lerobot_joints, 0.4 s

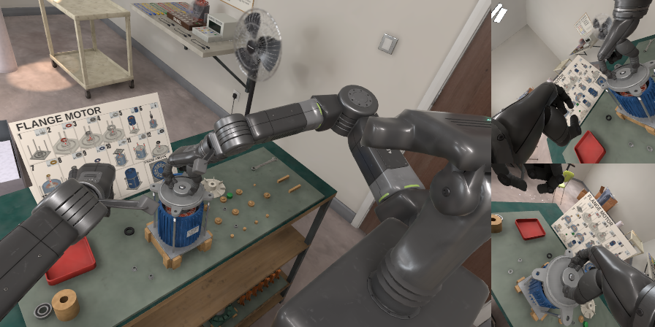R joints 108 26 -101 105 72 -62 62, 481 0 1092, 0 0 -100, 91 42 0, 37, tips 15 21 124, 24 73 125, 6 74 125, -10 40 61, -21 40 55. L joints 129 62 -123 122 68 -35 45, 480 181 1146, 30 -16 -94, -81 47 -34, 6, tips 17 -32 106, 18 -62 108, 6 -43 74, -10 -40 66, -22 -39 60. Torso joints 348. Base. Camera -4 337 1664, 52 -59 -62, -64 -75 17
{"right_j1.pos": 108.5, "right_j2.pos": 25.5, "right_j3.pos": -100.9, "right_j4.pos": 104.9, "right_j5.pos": 72.5, "right_j6.pos": -62.4, "right_j7.pos": 62.0, "right_grip.pos": 38, "right_thumb_x.pos": 15.5, "right_thumb_y.pos": 21.4, "right_thumb_z.pos": 124.1, "right_index_x.pos": 23.9, "right_index_y.pos": 72.6, "right_index_z.pos": 125.2, "right_middle_x.pos": 6.4, "right_middle_y.pos": 73.8, "right_middle_z.pos": 125.5, "right_ring_x.pos": -9.8, "right_ring_y.pos": 40.3, "right_ring_z.pos": 61.0, "right_little_x.pos": -21.1, "right_little_y.pos": 39.9, "right_little_z.pos": 55.0, "left_j1.pos": 129.2, "left_j2.pos": 62.3, "left_j3.pos": -122.6, "left_j4.pos": 122.2, "left_j5.pos": 68.5, "left_j6.pos": -34.8, "left_j7.pos": 45.3, "left_grip.pos": 6, "left_thumb_x.pos": 17.1, "left_thumb_y.pos": -32.0, "left_thumb_z.pos": 106.2, "left_index_x.pos": 17.7, "left_index_y.pos": -62.3, "left_index_z.pos": 108.2, "left_middle_x.pos": 6.5, "left_middle_y.pos": -43.2, "left_middle_z.pos": 73.9, "left_ring_x.pos": -9.5, "left_ring_y.pos": -40.5, "left_ring_z.pos": 65.8, "left_little_x.pos": -21.7, "left_little_y.pos": -39.0, "left_little_z.pos": 59.7, "t1.pos": 348.0, "forward.pos": 0.0, "left.pos": 0.0, "turn_left.pos": 0.0}

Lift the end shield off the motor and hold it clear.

{"right_j1.pos": 112.4, "right_j2.pos": 25.4, "right_j3.pos": -98.8, "right_j4.pos": 103.1, "right_j5.pos": 78.3, "right_j6.pos": -64.7, "right_j7.pos": 58.7, "right_grip.pos": 23, "right_thumb_x.pos": 16.4, "right_thumb_y.pos": 40.7, "right_thumb_z.pos": 119.2, "right_index_x.pos": 22.7, "right_index_y.pos": 63.0, "right_index_z.pos": 123.2, "right_middle_x.pos": 6.1, "right_middle_y.pos": 63.3, "right_middle_z.pos": 122.4, "right_ring_x.pos": -9.8, "right_ring_y.pos": 41.4, "right_ring_z.pos": 57.3, "right_little_x.pos": -21.2, "right_little_y.pos": 40.8, "right_little_z.pos": 52.7, "left_j1.pos": 129.2, "left_j2.pos": 62.2, "left_j3.pos": -122.6, "left_j4.pos": 122.1, "left_j5.pos": 68.5, "left_j6.pos": -34.8, "left_j7.pos": 45.3, "left_grip.pos": 6, "left_thumb_x.pos": 17.0, "left_thumb_y.pos": -32.0, "left_thumb_z.pos": 106.2, "left_index_x.pos": 17.6, "left_index_y.pos": -62.1, "left_index_z.pos": 108.1, "left_middle_x.pos": 6.4, "left_middle_y.pos": -43.4, "left_middle_z.pos": 73.3, "left_ring_x.pos": -9.5, "left_ring_y.pos": -39.9, "left_ring_z.pos": 65.3, "left_little_x.pos": -20.7, "left_little_y.pos": -39.3, "left_little_z.pos": 60.0, "t1.pos": 347.8, "forward.pos": 0.0, "left.pos": 0.1, "turn_left.pos": 0.0}
